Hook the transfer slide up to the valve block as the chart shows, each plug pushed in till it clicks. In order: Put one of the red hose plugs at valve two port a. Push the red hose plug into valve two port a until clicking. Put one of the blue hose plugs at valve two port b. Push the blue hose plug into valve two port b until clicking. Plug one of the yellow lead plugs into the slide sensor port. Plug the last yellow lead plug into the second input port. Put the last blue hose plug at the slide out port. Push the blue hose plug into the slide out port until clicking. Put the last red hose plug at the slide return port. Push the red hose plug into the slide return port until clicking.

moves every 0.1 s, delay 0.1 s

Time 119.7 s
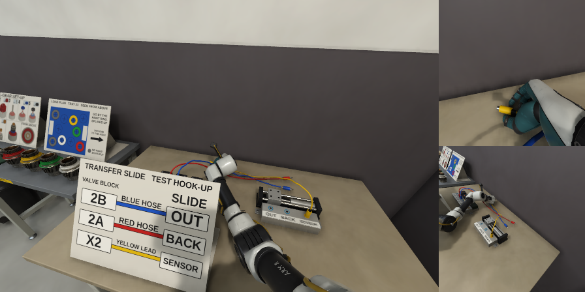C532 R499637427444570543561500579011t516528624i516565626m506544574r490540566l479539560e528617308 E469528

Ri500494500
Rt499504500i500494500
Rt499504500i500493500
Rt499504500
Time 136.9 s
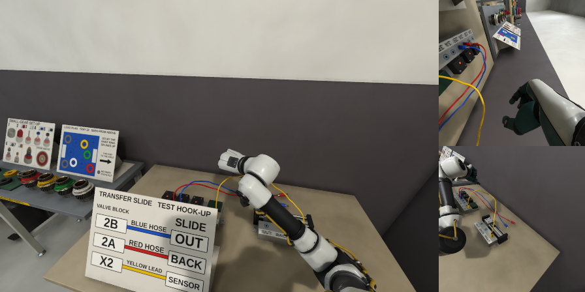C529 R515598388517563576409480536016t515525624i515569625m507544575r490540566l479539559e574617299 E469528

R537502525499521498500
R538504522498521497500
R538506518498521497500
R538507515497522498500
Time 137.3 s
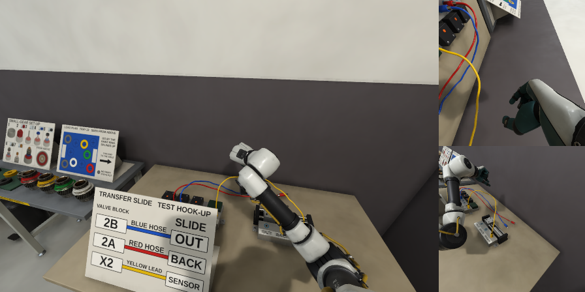C529 R529599396535564568420482558016t515525624i515569625m507544575r490540566l479539559e572616301 E469528

R537508512496521499500
R536508509496521499500
R534508506496521499500
R533508504496521499500
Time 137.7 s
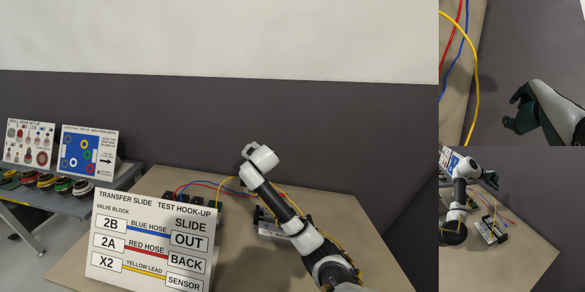C529 R546602401556567549443487581016t515525624i515569625m507544575r490540566l479539559e569616304 E469528

R531509502496521500500
R530510500496521500500
R528511497496521501500
R527512496496521501500
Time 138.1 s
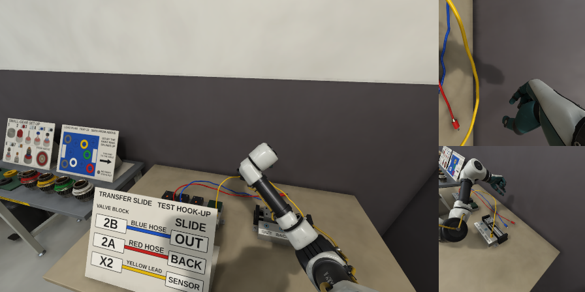C529 R557606402565569531465491593016t515525624i515569625m507544575r490540566l479539559e566615306 E469528

R525515494496521501500
R523518494497521501500
R521523492497521500500
R520528491498521500500
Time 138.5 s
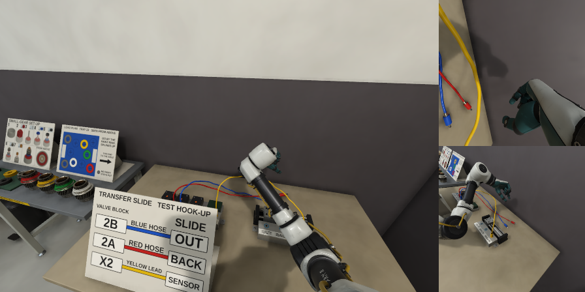C529 R569614399570572505496496600016t515525624i515569625m507544575r490540566l479539559e562616308 E469528

R518538490498520500500
R516547490498518499500
R511552490498514499500
R507551491499509499500
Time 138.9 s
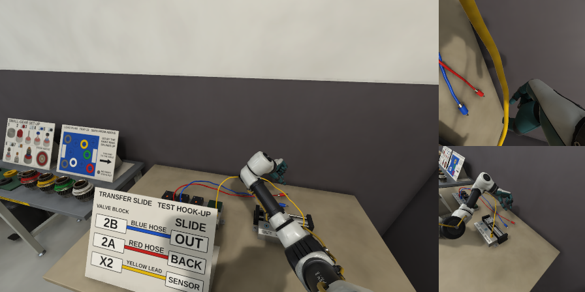C529 R576630395569571485522499597016t515525624i515569625m507544575r490540566l479540559e558619305 E469528

R503544492
R501535493500501500500
R500520495
R500506497500500500500
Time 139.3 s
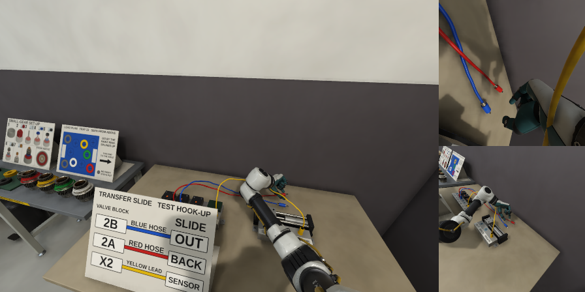C529 R577646392568571480528500596016t515525624i515569625m507544575r490540566l479540559e557623302 E469528

hold
hold
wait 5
R500506498500501499500
R500515498
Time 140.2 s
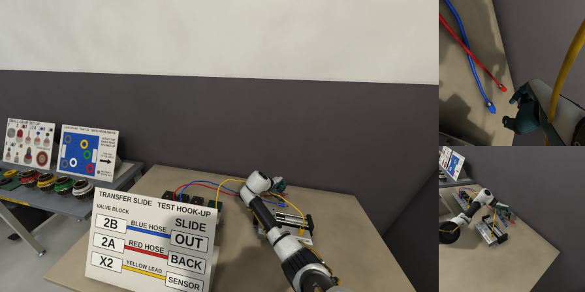C529 R577648392568571480528500596016t515525624i515569625m507544575r490540566l479539559e557623301 E469528

R500521498499501498500
R500520498
R499517498
R499514498
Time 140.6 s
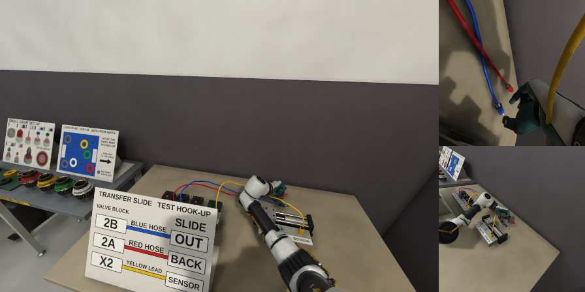C529 R578656391569569479529500596016t515525624i515569625m507544575r490540566l479539559e554625300 E469528

R499510498
R499507498
hold
R500500499
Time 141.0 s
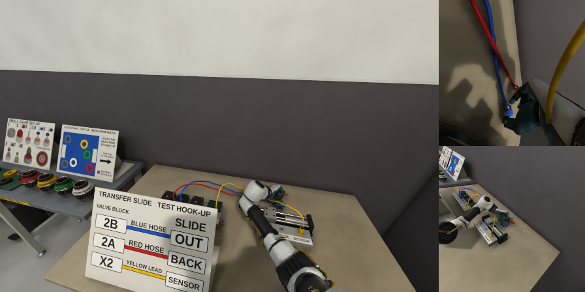C529 R578660391569569479529500596016t515525624i515569625m507544575r490540566l479540559e553625300 E469528

hold
Rt501506500i500495500
hold
Rt501506500i501495500
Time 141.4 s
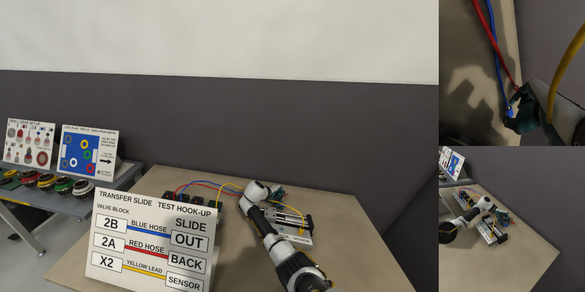C529 R578660392569569479529500596012t514528625i515567626m507544575r490540566l479539559e553625300 E469528

R500500498t501505500i501494500
Rt501505500i501494500
Rt501505500i501493500
R500500498499501500500t500505500i501492500
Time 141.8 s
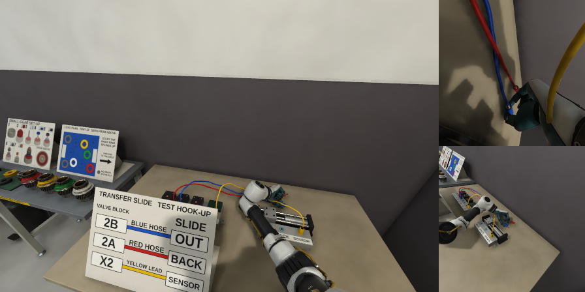C529 R578660392569569479529500596006t515533625i515564626m507544575r490540566l479539559e553625300 E469528

Rt500505500i501491499
Rt501505498i502491497
Rt502514495i503483494m500500497r500500498l500500498
Rt503522491i505476490r500500497
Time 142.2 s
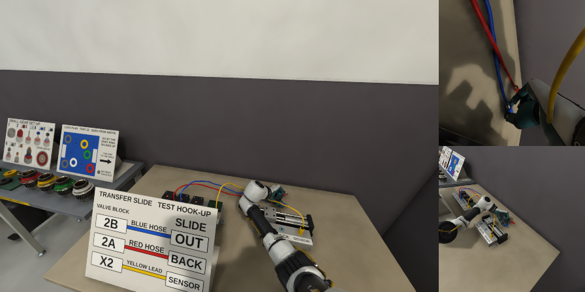C529 R578660392569569479530500596003t515534625i515561627m507544574r490540566l479539559e553625300 E469528

Rt503523490i505475489m500500497r500500497l501500497
R498501497t503523491i501474489m500500497r500500497
R498498497t505521492i497476489m500500497r500500497l501501498
R500485499i504475489m500500497r500500497l500500498
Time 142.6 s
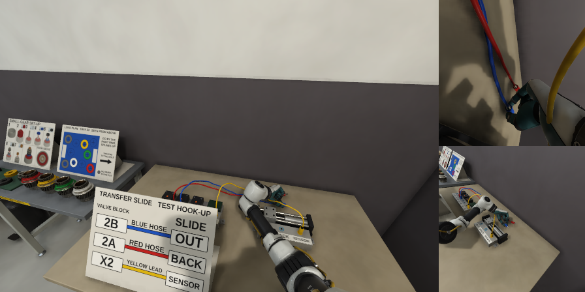C529 R578659391569569478530501595001t512535624i515559626m507544570r490540562l479540555e553625300 E469528

R500476499t504517495i504481493m500500497r500500497l500500498
R499478498t501511497i502487496m500500497l500500498
R499486499m500500497r500501497l500501498
Rm500500497l500501498
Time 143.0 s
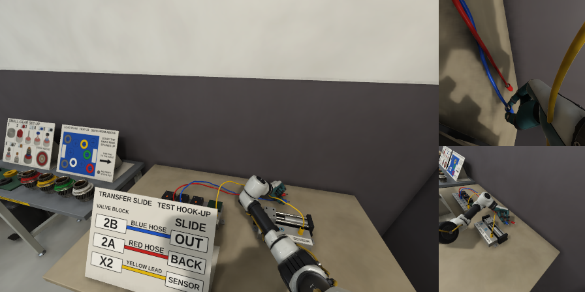C529 R578653391569569478530501596002t512534625i516560626m507544566r490540558l479540553e555624301 E469528

Rt501512496m500500497
Rt500512496m500501498r499501499l500501499
hold
hold
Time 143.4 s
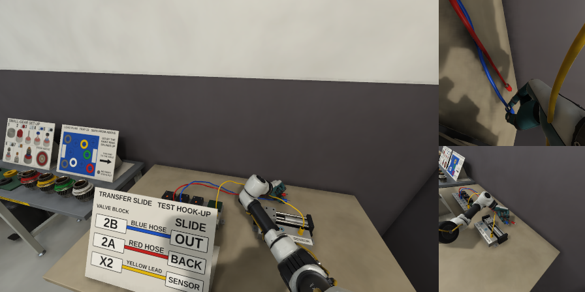C529 R578653391569569478530501595003t511534624i516559626m507545563r490541557l478542551e555624301 E469528

Rt500512496r500502499
hold
hold
hold
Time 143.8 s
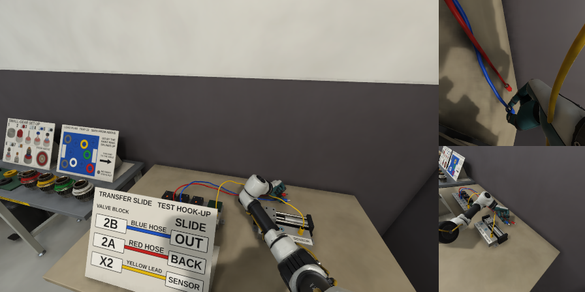C529 R578653391569569478530501595002t509535624i516559626m507545563r490543556l478542551e555624301 E469528

hold
hold
hold
R500496498501499500500
R503488498501494500500t503515495i503482493
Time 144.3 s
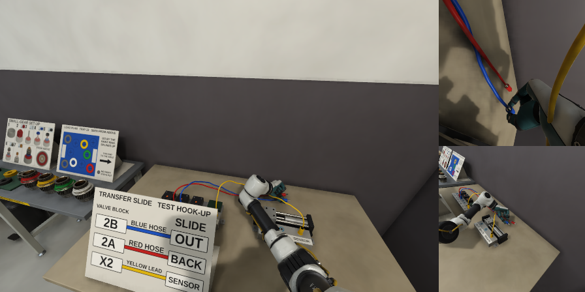C529 R578653391569569478530501595002t509535624i516559626m507545563r490543556l478542551e555624301 E469528

R507477498502489501500t504516495i504481493
R509462498503485501500
R507450497505483502500
R501442497507486504500t504518494
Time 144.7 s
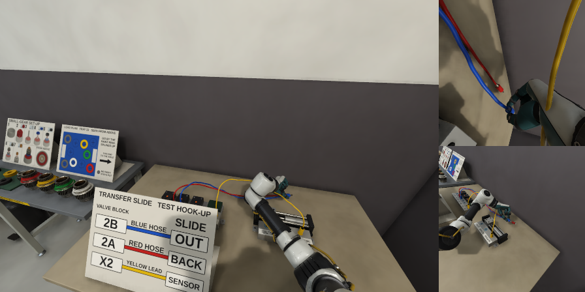C529 R581640391571570494512497599001t508535624i519558626m507545563r490543556l478542551e570621297 E469528

R495440497509491507500i500483493
R490445496511498510500t506521492i500480491
R488451496513504512500t508524491i501477489
R488461495513509513500t509527489i503473486
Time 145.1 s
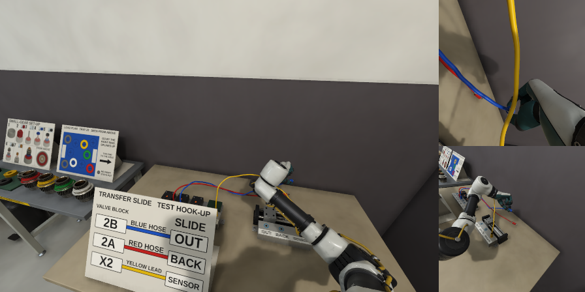C529 R577620391562578509507483598001t506535623i516558626m507545563r490543556l478542551e585609297 E469528

R490467496513511513500t508520494i504479491m500500499
R491472496513511513500t507516496i502484494
R492475495513511513500
R492477495513511512500
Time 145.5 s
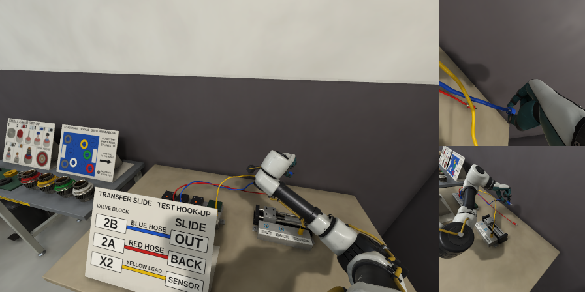C529 R574610390551585515523470593002t506534624i516557626m507545562r490543556l478542551e588605299 E469528

R492479494512512512500
R491480494513512512500
R491482494513511512500
R491484494513511512500
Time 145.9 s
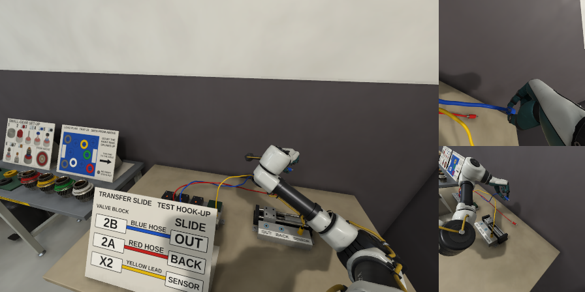C529 R570602388538589525545459580002t506534624i516558626m507545562r490543556l478542551e588603301 E469528

R492484493513511512500
R491487492514510512500
R490488491514509511500
R489490490514509512500
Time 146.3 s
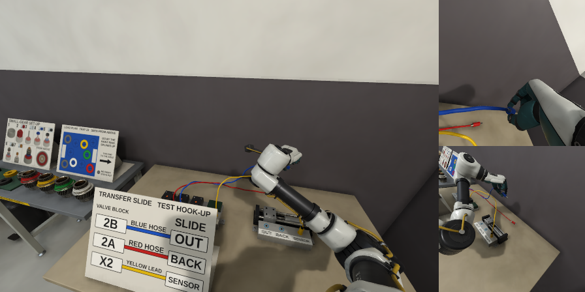C529 R567597386528589537562454564002t506534624i516558626m507545562r490543556l478542551e587604301 E469528

R487491489514509512500
R487493487515508512500
R486494485515507513500
R486495483515507513500t507517495m500500501
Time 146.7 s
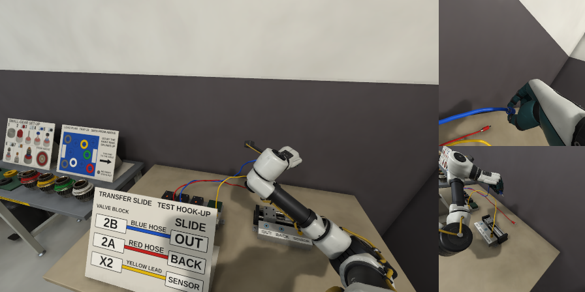C529 R562594381518583552576455547002t506534624i516558626m507545562r490543556l478542551e585608299 E469528

R485497481515506513500
R485500476515506513500
R486502472514505514500
R487506463512505514500
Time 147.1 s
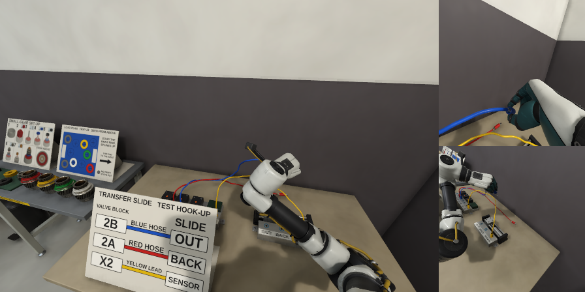C529 R557594373508573567587461532002t506534624i516558626m507545563r490543556l478542551e582615293 E469528

R489512458510504513500t507521493i503480492
R492527460504502512500t508524491i504477490
R495541469499500511500t509527489i505474488
R498551481497500513500t510530487i506472486
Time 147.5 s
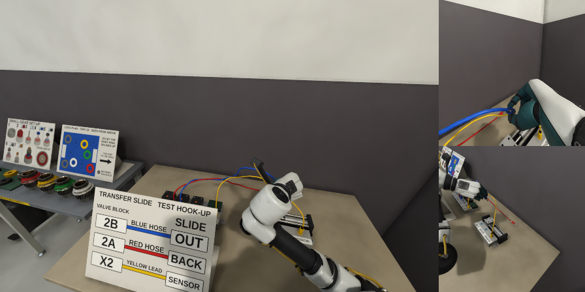C529 R554601360500568573593473526001t505535624i516557626m507545563r490543556l478542551e583620284 E469528

R499554490499502517500t511532485i505469483
R501551494500505520500t512533485i505468482
R502548494500507520500t513531486
R503539493500507518500t516530487
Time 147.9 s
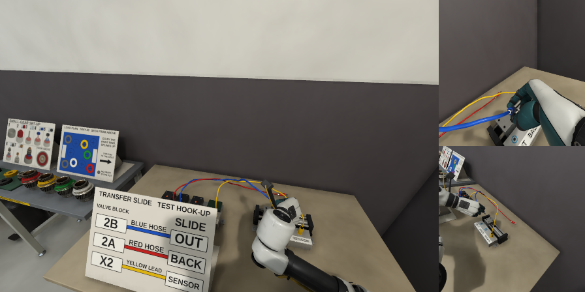C529 R555623356486566573598497521000t508551618i520537616m507545563r490543556l478542551e596614268 E469528

R503534492500507516500t509513494i501494497
R503526493500506513500t509514493i501493497
R503522494500506510500t509513494i501494497
R501513496500504506500t509509496i501496498
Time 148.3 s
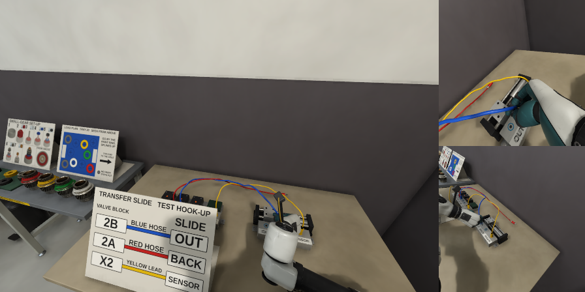C529 R557634354481563575598514513000t509551618i520538617m507545562r490543556l478542551e600610265 E469528

Rt508508497i500497499
R497499500
hold
Rt508509497
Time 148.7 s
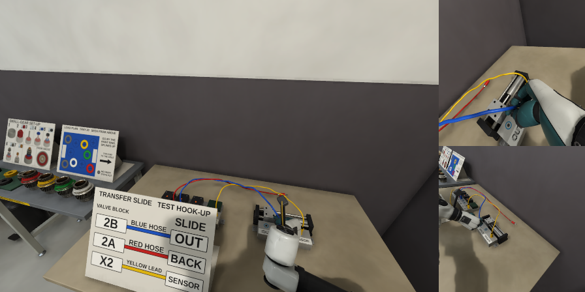C529 R557637353480562576598518511000t509550619i520538618m507545563r490543556l478542551e601610263 E469528

hold
hold
Rt508509496
R497497501500499499500
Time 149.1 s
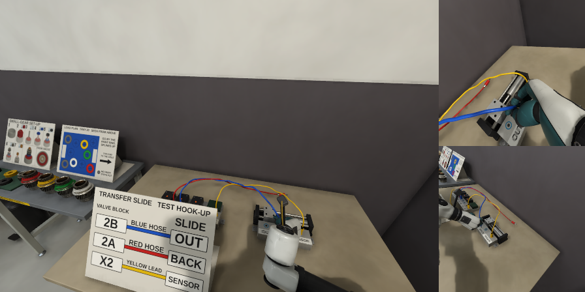C529 R557637353480563575598518511000t509550619i520538618m507545563r490543556l478542551e601610263 E469528

R495489503500497496500
R492480505499495491500
R490470507499493487500
R490464508499492484500
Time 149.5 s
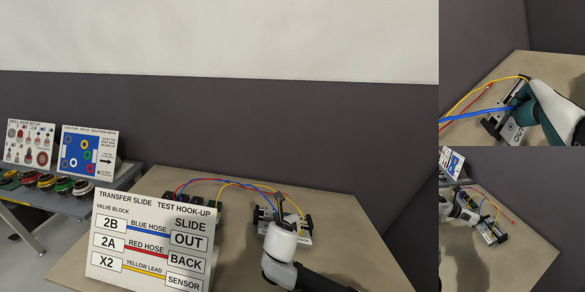C529 R556632354481565574598511515000t509551619i520538618m507545563r490543556l478542551e600610265 E469528

R491458508500492482500
R492454507500493481500
R493449506500494481500t508511496i501494497
R495446508500496481500t508509497i501496498
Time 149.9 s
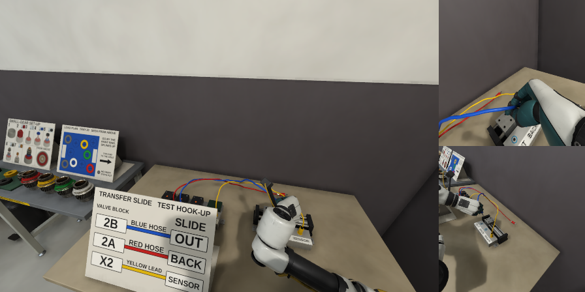C529 R554613357491569572595485526000t509550619i520539619m507545563r490543556l478542551e592616274 E469528

R497449518501498485500i501495497
R498458530501499489500t509513494i502492495
R502471541497498490500t509512495i501493496
R506485543491496489500
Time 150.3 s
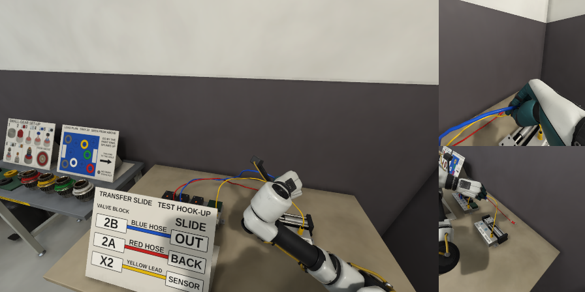C529 R554597367501571571590469529000t508550619i519539618m507545563r490543556l478542551e584617289 E469528

R511492538486495488500t509514493i502491495
R512496530485494489500t509517491i502488492
R513498523485494489500t510518490i503487491
R513500519484493489500i503488492
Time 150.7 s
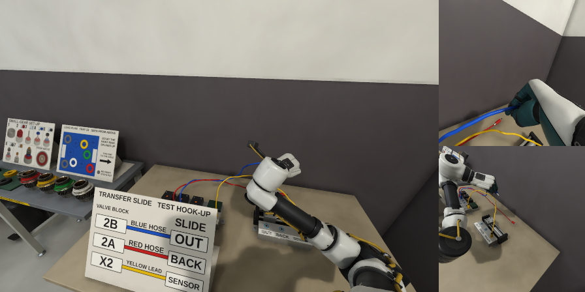C529 R560596380509582556582463542000t509551619i519537618m507545563r490543556l478542551e589605297 E469528

R513501516484493489500
R512501514484493489500
R511503513485492490500t509515493i502491495
R511505511485491490500t509512495i501494497
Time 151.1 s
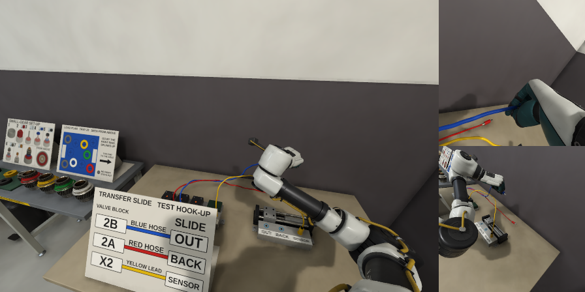C529 R566597385516591538572463559000t509550619i519538618m507545562r490543556l478542551e592597301 E469528

R511506509485491490500t509514494i502492496
R510508507485490490500t509517492i502489493
R508510507486489490500t509516493i502490494
R509511507487488490500t509513494i502493495
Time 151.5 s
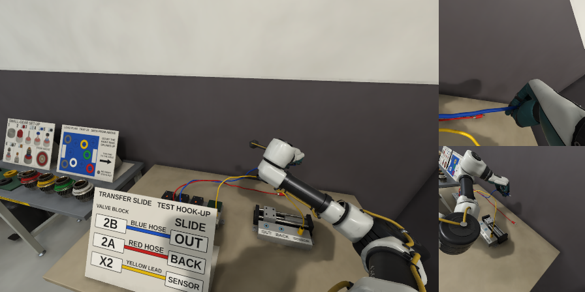C529 R571601387525594521558467575000t508550619i519538618m507545562r490543556l478542551e595592301 E469528

R508514506487488490500t509510496i501496497
R508515505488488490500t509511495i501494497
R507518505488487490500t509514493i502492495
R509520505488487490500t509513494i502492496
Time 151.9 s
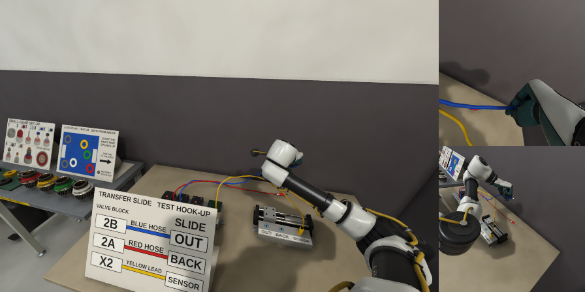C529 R576608389536593510540475588000t509550619i519538618m507545563r490543556l478542551e596591301 E469528

R510524505488487490500t509510496i501495497
R511527504489487490500i501496498
R513534504489488489500t508512495i501494496
R514541504489490489500
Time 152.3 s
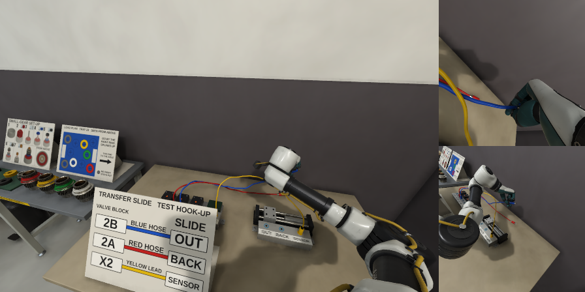C529 R581619391548588502521486597000t508550619i519539618m507545563r490543556l478542551e595595299 E469528

R513550503490494491500t509512495i501494497
R510554502491498493500t509514493i502492495
R505555499494503495500t509517491i502489493
R499554498495505496500t510518491i503487492
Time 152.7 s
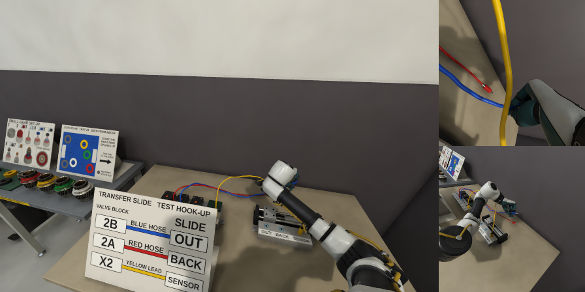C529 R586637392555583494516496599000t509551619i519538618m507545563r490543556l478542551e587608297 E469528

R495547497497506498500
R493540497498506499500
R494529497499505499500t509515492i502491494
R496521498500504499500t508511495i501494497
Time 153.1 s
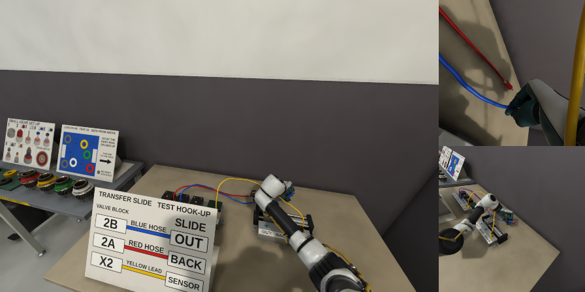C529 R584656390557581485525501597000t509551619i519538618m507545563r490543556l478542551e570621296 E469528

R498510498t508503499i500503501m499500502r500499502l500499501
Rt507486504i497520506m499499504r500498506l501498505
Rt506474506i496531507m500498510r500498505
Rt506471505i496533507m500499506r500498507l501499506
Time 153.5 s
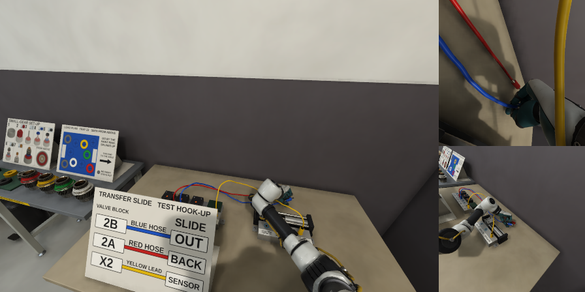C529 R584660390557581484526500596000t508544620i518547620m506544567r490541561l479540555e568622296 E469528

Rt507478504i496526505m500501505r500499505
Ri499507500m500500502r500499503l500499502
Rm500499503r500500501l500500501
Ri500499500m500500502l500500501
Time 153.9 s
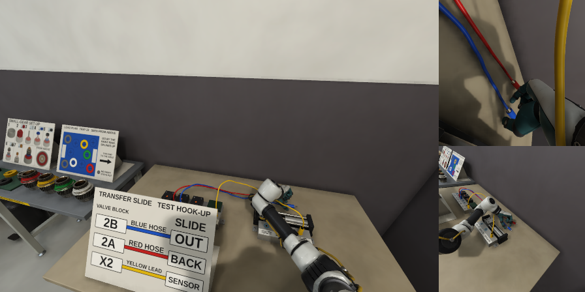C529 R584659390557581484526500596020t515523624i515572625m506544572r490540565l479539559e568622296 E469528

Rm500500501
Rm500500501
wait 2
R503498499500499500500t500503500i500497500
R506498498t500510498i501490498m500500498r500501498l500500498
R509498497500498500500t500504499i500495499m500500499r500501500l501500500
R508498497t500509498i501490498m500500497r500500498l500500498
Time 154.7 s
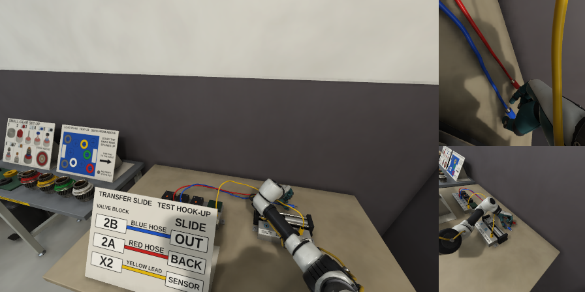C529 R585659390557581485525500597011t515528623i516565624m506543573r490540565l479539559e571622295 E469528

R507499498t500499501i500500501m500500501r500500501l500500501
R504501499t501507499i501493498m500500499r500500499l500500499
Rt500495502i499506502m500500502r500500502l500500501
Ri499507501
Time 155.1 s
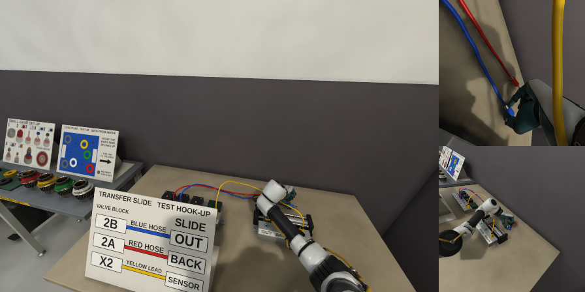C529 R588660390557581485524500597006t516531623i516561624m507543573r490540565l479539559e572621295 E469528

Rt499493502i498508502
Rt500504500i500497500
Rt500506500i500496500
Rt501507500i501494500
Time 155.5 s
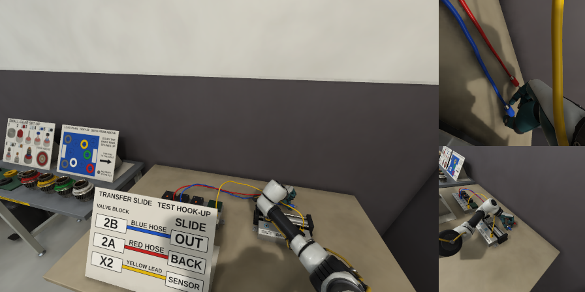C529 R588660390557581486524500597011t514529624i515566626m507543574r490540566l478539559e572621295 E469528

Rt501505500i501494500
Rt501505500i501494500
R499500498t500505500i501493500
Rt501508498i502490497m500500499r500500499
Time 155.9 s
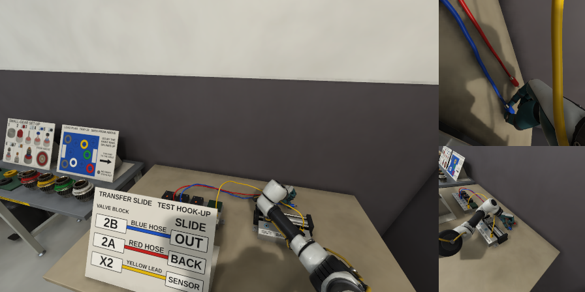C529 R588660390557581486524500597004t515534625i515562626m507543574r490540566l478539559e572621295 E469528

Rt502516494i503482493m500500497r500500497l501500498
Rt503522490i505476489
Ri504477490m500500497r500500497l501501497
R498500498t502523491i500477490m500500497r500500497
